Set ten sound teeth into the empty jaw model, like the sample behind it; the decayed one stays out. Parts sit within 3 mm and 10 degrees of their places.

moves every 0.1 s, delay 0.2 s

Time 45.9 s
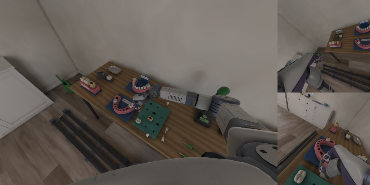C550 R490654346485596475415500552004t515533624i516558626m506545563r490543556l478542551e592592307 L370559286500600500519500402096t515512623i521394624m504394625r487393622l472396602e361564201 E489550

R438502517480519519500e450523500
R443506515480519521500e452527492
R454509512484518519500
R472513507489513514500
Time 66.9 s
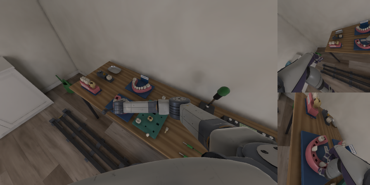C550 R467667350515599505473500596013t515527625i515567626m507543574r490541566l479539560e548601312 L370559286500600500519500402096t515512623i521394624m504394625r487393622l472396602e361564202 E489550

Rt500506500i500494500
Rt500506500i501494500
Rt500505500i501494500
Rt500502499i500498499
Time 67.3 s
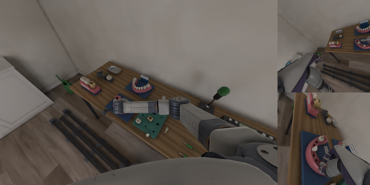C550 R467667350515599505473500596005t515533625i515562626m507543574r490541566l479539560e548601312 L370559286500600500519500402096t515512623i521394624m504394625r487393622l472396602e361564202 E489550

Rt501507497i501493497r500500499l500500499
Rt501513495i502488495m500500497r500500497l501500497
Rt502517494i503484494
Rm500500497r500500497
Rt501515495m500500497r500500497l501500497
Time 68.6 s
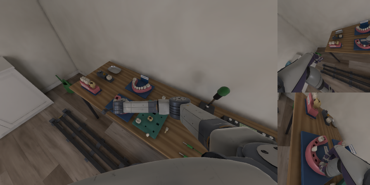C550 R467666350515599505473500596001t515535624i516559625m507544566r490541558l479539553e548601313 L370559286500600500519500402096t515512623i521394624m504394625r487393622l472396602e361564202 E489550

R493483502500476501500m500501498r499501499l500501499e516483512
R490488504500469501500
R489491505500467501500
R488493505500466500500
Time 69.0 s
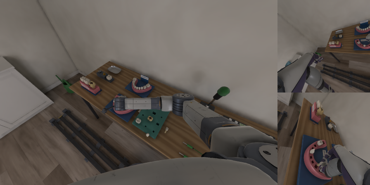C550 R465658350514599507456499590001t515536624i516559625m507544563r490541557l479540552e552597316 L370559286500600500519500402096t515512623i521394624m504394625r487393622l472396602e361564202 E489550

R487494505500466501500
R486495506500466501500e502476512
R486496506500466501500
R487496506500466500500
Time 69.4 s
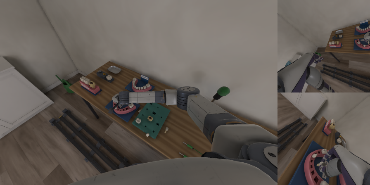C550 R460655352509599512422499562002t515536624i516559625m507545563r490542556l478541551e556590320 L370559286500600500519500402096t515512623i521394624m504394625r487393622l472396602e361564202 E489550

R488498506499468501500
R488498506500469501500
R488499506500470501500
R489500505500470500500
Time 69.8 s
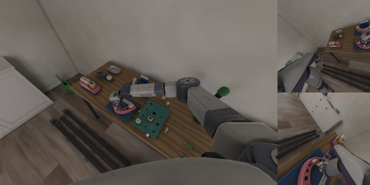C550 R455654355502599515403499522002t515536624i516559625m507545562r490542556l478541551e553580324 L370559286500600500519500402096t515512623i521394624m504394625r487393622l472396602e361564201 E489550

R490502505499469500500t503515495r500501500l500501500
R490505503499469501500
R493507502499476501500
R496509500500486501500
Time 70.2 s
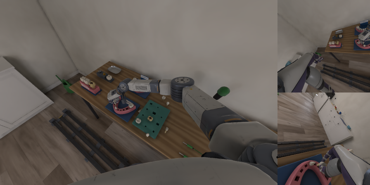C550 R451654357496599514401499484002t515536624i516559625m507545562r490542556l478541551e546581324 L370559286500600500519500402096t515512623i521394624m504394625r487393622l472396602e361564202 E489550

R499507500501494500500
hold
R500501500500499500500
hold
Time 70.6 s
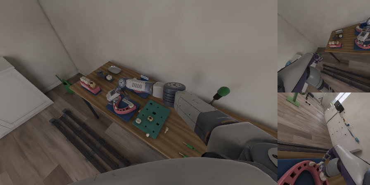C550 R449657357492599512408497462002t516536624i516559625m507545562r490543556l478542551e538586321 L370559286500600500519500402096t515512623i521394624m504394625r487393622l472396602e361564201 E489550

R500501500
hold
hold
hold
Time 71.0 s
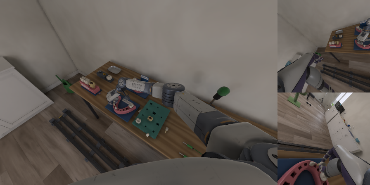C550 R449657357492599512408497461002t516536624i516559625m507545562r490543556l478542551e537586320 L370559286500600500519500402096t515512623i521394624m504394625r487393622l472396602e361564201 E489550

R501502500502499500500
R501505500504499500500
R501508500
R500509500
R500510500
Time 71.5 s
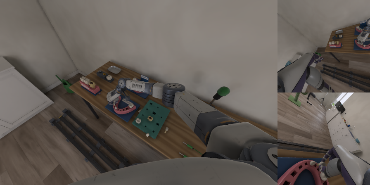C550 R449658357492599514408498460002t516536624i516559625m507545562r490543556l478542551e538586320 L370559286500600500519500402096t515512623i521394624m504394625r487393622l472396602e361564201 E489550

R499511499
R500512499
R500511500
R501509501
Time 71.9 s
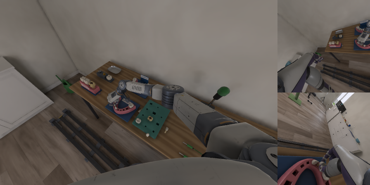C550 R449662357492599515408499460002t516536624i516559625m507545562r490543556l478542551e537588319 L370559286500600500519500402096t515512623i521394624m504394625r487393622l472396602e361564201 E489550

R500507500
R500505500
hold
R500501500
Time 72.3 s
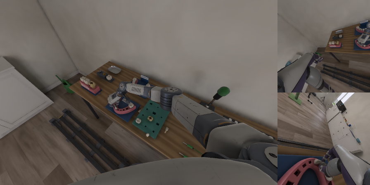C550 R449666357492599515408499460001t516536624i516559625m507545562r490543556l478542551e535590318 L370559286500600500519500402096t515512623i521394624m504394625r487393622l472396602e361564202 E489550

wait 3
Rt501508498i501493498
Rt499500500i500499500
Rt500498500i500502500
Rt500496500i500504500
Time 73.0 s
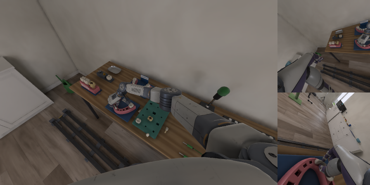C550 R449667357492599515408499460002t516535624i516559625m507545562r490543556l478542551e535590317 L370559286500600500519500402096t515512623i521394624m504394625r487393622l472396602e361564202 E489550

hold
hold
Rt500498500i499501500m500499505r500499504l500500502
Rt500498500m500498507l501498505
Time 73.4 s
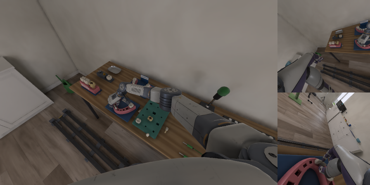C550 R449667357492598515408499460007t516532624i516563625m507545562r490543556l478542551e535590317 L370559286500600500519500402096t515512623i521394624m504394625r487393622l472396602e361564202 E489550

Rr500497504l500499503
Rr500499505l501498505
Rm500500502r500499505
Rm500500502l501499504
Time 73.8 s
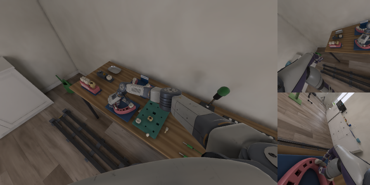C550 R449667357492599515408499460009t516530624i515564625m507543569r490541560l478540555e535590317 L370559286500600500519500402096t515512623i521394624m504394625r487393622l472396602e361564202 E489550

Ri500501500r500500502
R500499500t500499500i500502500m499500502r500500501
R500494500m499500502r500500501
R501488500m500500502
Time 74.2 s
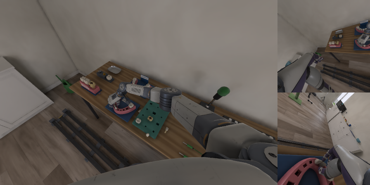C550 R449667357492599515408499460009t516529624i515564625m507543571r490540565l479539559e535590317 L370559286500600500519500402096t515512623i521394624m504394625r487393622l472396602e361564202 E489550

R507480498498504499500m500501502e519487511
R517475495496508498500
R536475490493514497500
R552478484490518497500
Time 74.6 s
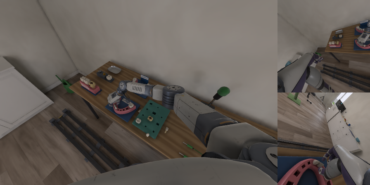C550 R451661357493599514407499463011t515529624i516566625m506543573r490540566l479539559e538588319 L370559286500600500519500402096t515512623i521394624m504394625r487393622l472396602e361564201 E489550

R563484480489520498500e575481504
R565488478489520499500e573481497
R565493477489519499500
R565496478489518499500
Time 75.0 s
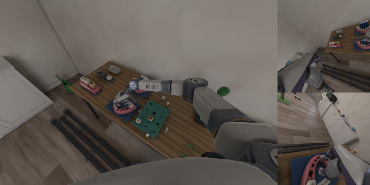C550 R470653350498600504401499485011t515529624i515566625m506543574r490540566l479539559e561581323 L370559286500600500519500402096t515512623i521394624m504394625r487393622l472396602e361564201 E489550

R566499478490518500500
R567501478490518500500e563489471
R567503478490517501500e559489467
R567506478490517501500e556489462
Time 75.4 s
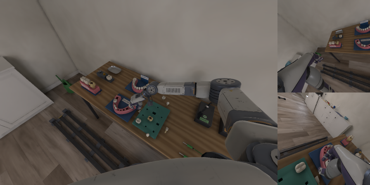C550 R496652342498600491401499510011t515529624i515566625m506543574r490540566l479539559e588576317 L370559286500600500519500402096t515512623i521394624m504394625r487393622l472396602e361564201 E489550

R566509478491517502500e551491458
R566510479491517503500e547490455
R567514479491517503500e542489454
R565517479491516504500
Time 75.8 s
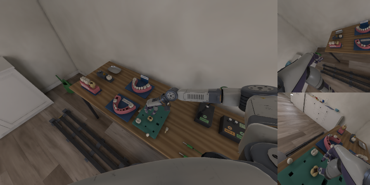C550 R521654333492598480406499533011t515529624i515566625m506543574r490540566l479539559e610572303 L370559286500600500519500402096t515512623i521394624m504394625r487393622l472396602e361564201 E489550

R563522480492516504500
R560525481493515504500
R549526484494513503500
R536525489495510502500
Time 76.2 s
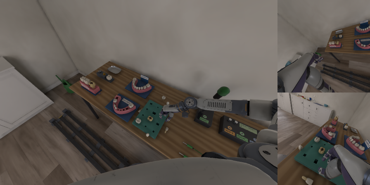C550 R545661325482594472415499553011t515529624i515566625m506543574r490540566l479539559e624568286 L370559286500600500519500402096t515512623i521394624m504394625r487393622l472396602e361564202 E489550

R519517494497506502500
R508509498
hold
hold
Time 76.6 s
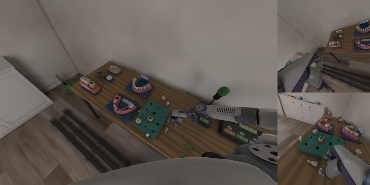C550 R558669320475592469422500563011t515529624i515566625m506543574r490540566l479539559e628569278 L370559286500600500519500402096t515512623i521394624m504394625r487393622l472396602e361564202 E489550

R500500499
hold
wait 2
R494503497500499500500
R489507493499498500500
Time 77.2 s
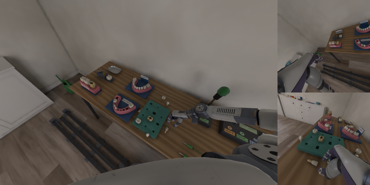C550 R558669320475592469422500563011t515529624i515566625m506543574r490540566l479539559e628569277 L370559286500600500519500402096t515512623i521394624m504394625r487393622l472396602e361564202 E489550

R484513490498496501500
R485517489498496501500
R488519492499497501500
R494517495
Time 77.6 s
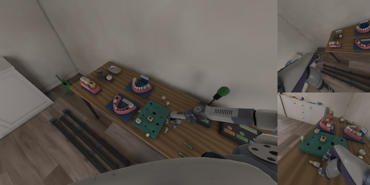C550 R555672318476591468420500561011t515529624i515566625m506543574r490540566l479539559e627572279 L370559286500600500519500402096t515512623i521394624m504394625r487393622l472396602e361564202 E489550

R498514497
R499510498
R500506499
hold
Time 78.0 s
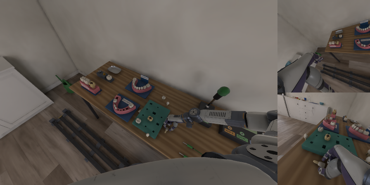C550 R552678316476591466419500558011t515529624i515566625m506543574r490540566l479539559e625577280 L370559286500600500519500402096t515512623i521394624m504394625r487393622l472396602e361564201 E489550

Rt499499500
Rt499505500i500495500
hold
Ri500495500
Rt499505500i500495500
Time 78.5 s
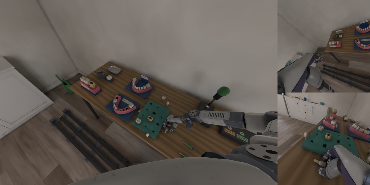C550 R552680315476591466419500558011t516529624i516565626m506543574r490540566l479539559e624578280 L370559286500600500519500402096t515512623i521394624m504394625r487393622l472396602e361564202 E489550

Rt499503500i500494500
Rt500506498i501494498
Rt501512496i502489496m500500497r500500497l500500498
Rt501517494i503485494
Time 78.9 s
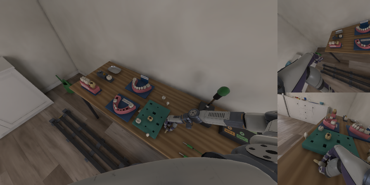C550 R552679315476591466419500558005t516532625i515561626m506544574r490540566l479539559e624578280 L370559286500600500519500402096t515512623i521394624m504394625r487393622l472396602e361564202 E489550

Rt500511496i501490496m500500497r500500497l501500497
Rt500506498i501494498m500500497r500500497
Rm500500497l501501498
Rm500500497r500500497l500500498
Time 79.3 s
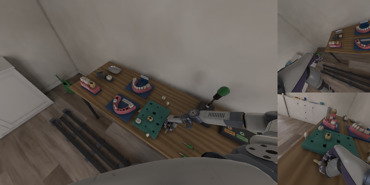C550 R552680315476591466419500558003t516534624i516560625m506544571r490540563l479539557e624578280 L370559286500600500519500402096t515512623i521394624m504394625r487393622l472396602e361564202 E489550

Rm500500497r500500497l500500498
hold
R499497500m500500497r500501498l500501498
R499491500501499499500
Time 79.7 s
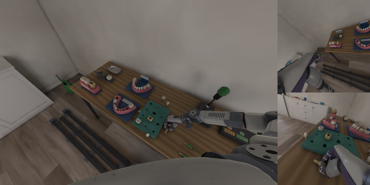C550 R552680315476591466419500558003t515534624i516560625m506544568r490540560l479540555e624578280 L370559286500600500519500402096t515512623i521394624m504394625r487393622l472396602e361564202 E489550

R495484502504497497500e503484506
R488477504508495494500
R481473505511493492500r500502499l500501499
R479475506512493492500t501508498i501492497m500501499
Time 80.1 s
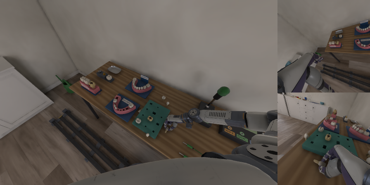C550 R551677316478592468418500557004t515534624i516560625m506544565r490541558l479540553e625575281 L370559286500600500519500402096t515512623i521394624m504394625r487393622l472396602e361564202 E489550

R478481507511494493500t501506499i500494498e493481521
R478486506510494494500e492490518
R478488506510494495500e494500510
R479489506510494494500t501506498e496510502
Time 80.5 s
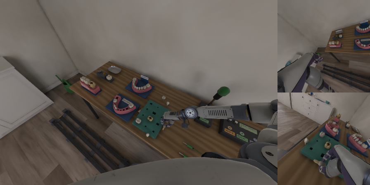C550 R544668318490597480413501550004t515534624i516560625m507545564r490543557l478541552e624567287 L370559286500600500519500402096t515512623i521394624m504394625r487393622l472396602e361564202 E489550

R475488508512494493500e495518500
R461485513518491491500e487529506
R446483517525487490500
R437483521530485489500i501493498
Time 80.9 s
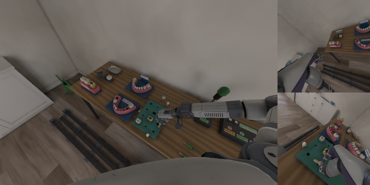C550 R536663321498600493410502543004t516534624i516560625m507545564r490543557l478541552e622569290 L370559286500600500519500402096t515512623i521394624m504394625r487393622l472396602e361564202 E489550

R436486522531485490500t500508498i501492498
R436489522531485491500t501510497i502490497r499500499
R438493521531485493500t501511496i502489496m500500499l500500499
R438495520531485495500t501513496i502487495e449531519
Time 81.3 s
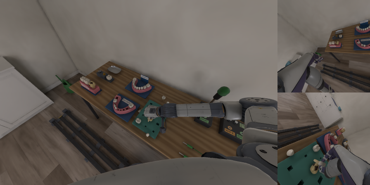C550 R514657329510595529404502526004t516534624i516560625m507545564r490543557l478541552e610583298 L370559286500600500519500402096t515512623i521394624m504394625r487393622l472396602e361564202 E489550

R440498520532484496500t501514496i502485495e451527514
R442501520532484497500
R445504519532484498500
R451508517531485500500
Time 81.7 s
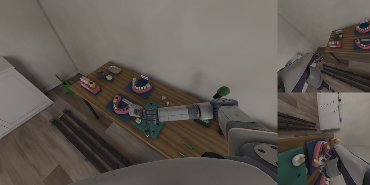C550 R490654339507575566400502508003t516534624i516560625m507545563r490542556l478541551e591595305 L370559286500600500519500402096t515512623i521394624m504394625r487393622l472396602e361564202 E489550

R461510514528486501500
R476513509520489501500
R490513504511493501500
R498510501t501513496i502486495r500501499
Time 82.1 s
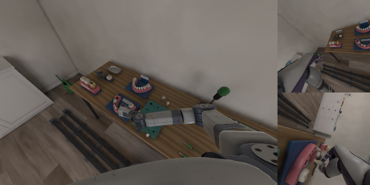C550 R470655347493543590401503490003t516535624i516560625m507545563r490542556l478541551e576606304 L370559286500600500519500402096t515512623i521394624m504394625r487393622l472396602e361564202 E489550

R500506500502498500500t501508498i502491497
Rt501505499i501494498
Rr500500501l501500501
R501501500t501506498m500500501
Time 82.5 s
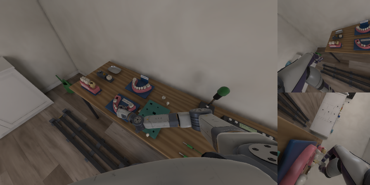C550 R467658348487534593401504484003t516534624i516560625m507545563r490543556l478541551e574609301 L370559286500600500519500402096t515512623i521394624m504394625r487393622l472396602e361564202 E489550

hold
hold
R500500500
hold
